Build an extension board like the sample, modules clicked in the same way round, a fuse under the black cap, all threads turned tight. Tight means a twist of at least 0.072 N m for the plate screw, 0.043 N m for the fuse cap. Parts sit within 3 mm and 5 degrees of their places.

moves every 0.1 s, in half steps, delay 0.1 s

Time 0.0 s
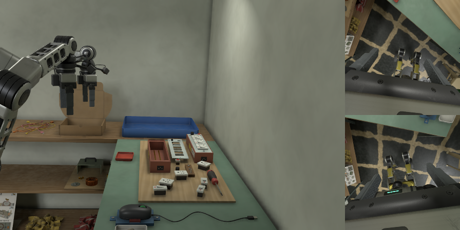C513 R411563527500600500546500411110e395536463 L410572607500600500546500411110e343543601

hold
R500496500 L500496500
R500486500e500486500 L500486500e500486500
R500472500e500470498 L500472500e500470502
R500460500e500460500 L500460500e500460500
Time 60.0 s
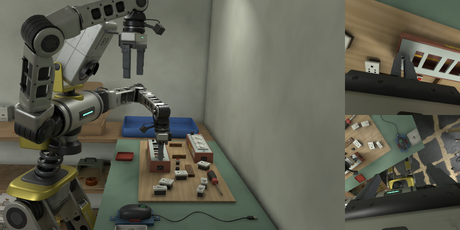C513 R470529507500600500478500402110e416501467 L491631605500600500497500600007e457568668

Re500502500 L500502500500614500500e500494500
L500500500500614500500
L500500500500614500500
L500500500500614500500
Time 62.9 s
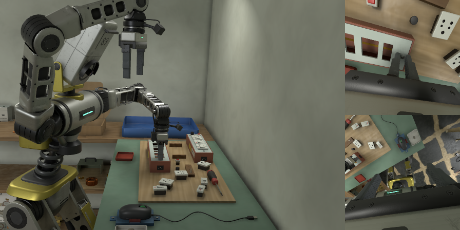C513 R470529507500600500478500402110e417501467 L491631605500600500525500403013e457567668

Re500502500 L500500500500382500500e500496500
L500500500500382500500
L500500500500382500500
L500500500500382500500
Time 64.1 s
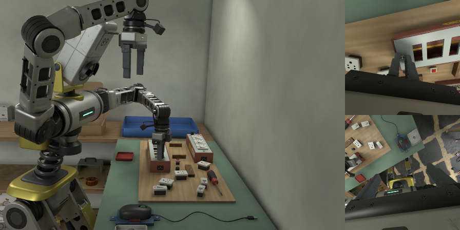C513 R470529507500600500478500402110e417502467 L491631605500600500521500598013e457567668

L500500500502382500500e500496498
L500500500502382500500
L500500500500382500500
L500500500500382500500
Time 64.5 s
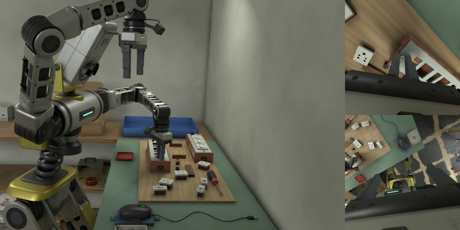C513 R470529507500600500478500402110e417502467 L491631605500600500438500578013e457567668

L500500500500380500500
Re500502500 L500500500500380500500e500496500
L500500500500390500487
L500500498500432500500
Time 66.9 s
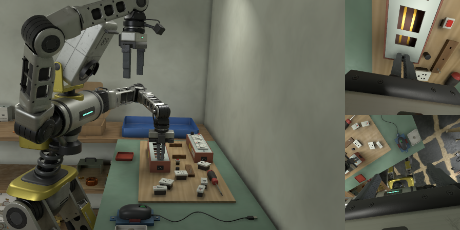C513 R470529507500600500478500402110e417502467 L491631605500600500600500497007e457567668

L500500502500620500500
L500500500500620500500
L500500500500618500500
L500500500500618500500
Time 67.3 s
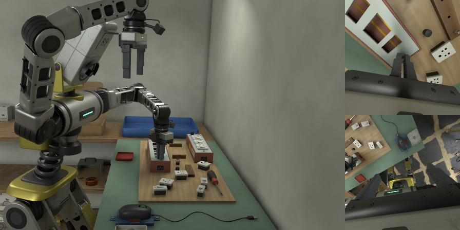C513 R470529507500600500478500402110e417502467 L491631605500600500560500420007e457567668

L500500500500618500500
L500500500500618500500
L500500500500618500500e500496498
L500500500500618500500
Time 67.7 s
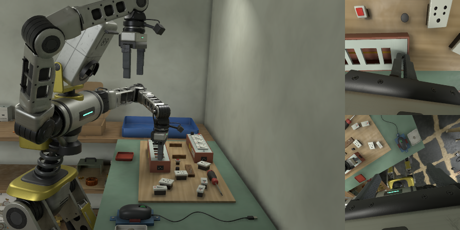C513 R470529507500600500478500402110e417502467 L491631605500600500476500403007e457568668

L500500500500612500510
L500500500500570500507
L500500500500524500500
hold
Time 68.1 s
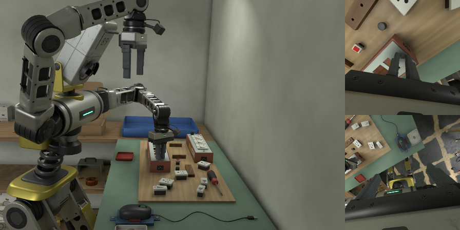C513 R470529507500600500478500402110e417502467 L491631605500600500422500437014e457567668

hold
hold
L500500500500450500500
Re500502500 L500500500500402500500e500496500
L500500500500384500500
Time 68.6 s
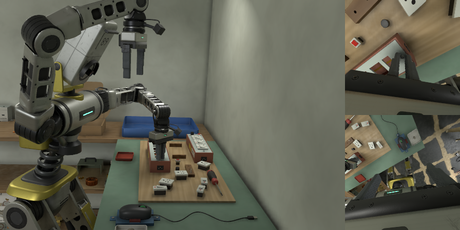C513 R470529507500600500478500402110e417502467 L491631605500600500440500420014e457567668

L500500500500382500500
L500500500500382500500
L500500500500382500500
Re500502500 L500500500500382500500e500496500
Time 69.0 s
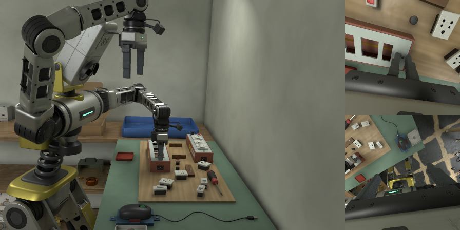C513 R470529507500600500478500402110e417502467 L491631605500600500524500403014e457567668

L500500500500380500500
L500500500500380500500
L500500500500382500500
L500500500500382500500
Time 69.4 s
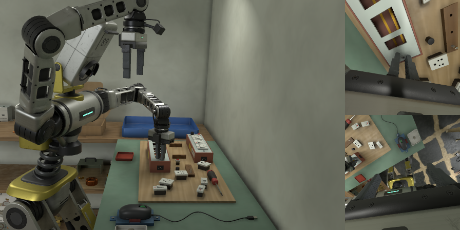C513 R470529507500600500478500402110e417502467 L491631605500600500591500458014e457567668

L500500500500382500500
L500500500500382500500e500496498
L500500500500382500500
L500500500500382500500
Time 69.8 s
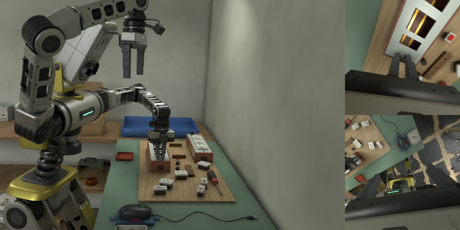C513 R470529507500600500478500402110e417502467 L491631605500600500590500544014e457567668

L500500500502382500500
L500500500502382500500
Re500502500 L500500500500382500500e500496500
L500500500500380500500
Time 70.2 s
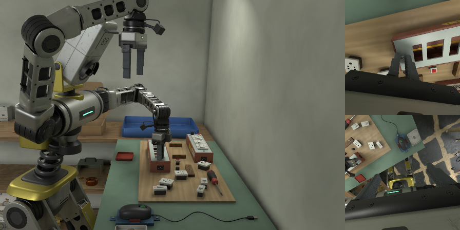C513 R470529507500600500478500402110e417501467 L491631605500600500522500598014e457568668

L500500500500380500500
L500500500500382500500
L500500500500382500500
L500500500500382500500
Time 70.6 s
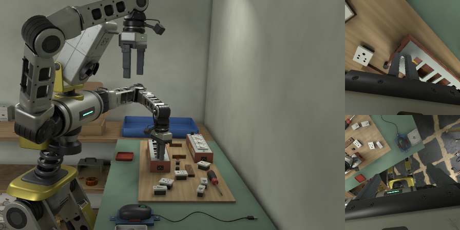C513 R470529507500600500478500402110e417502467 L491631605500600500438500578014e457568668

Re500502500 L500500500500382500500e502494498
L500500500500382500500
L500500500500390500486
L500500500502432500500
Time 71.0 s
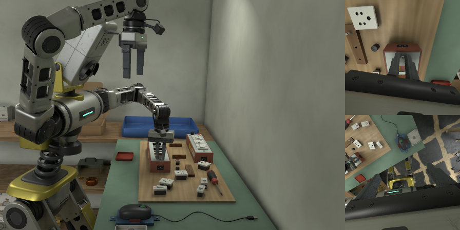C513 R470529507500600500478500402110e417502467 L491631605500600500400500502014e457567668

L500500500502476500500
L500500500500496500500
L500500500500508500500
L500500500500550500500
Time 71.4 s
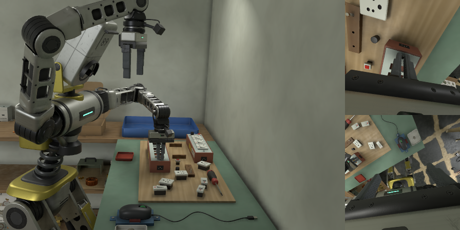C513 R470529507500600500478500402110e417502467 L491631605500600500402500482007e457567668

L500500500500594500500
L500500500500614500500
L500500500500618502500
L500500500500618502500e500496498
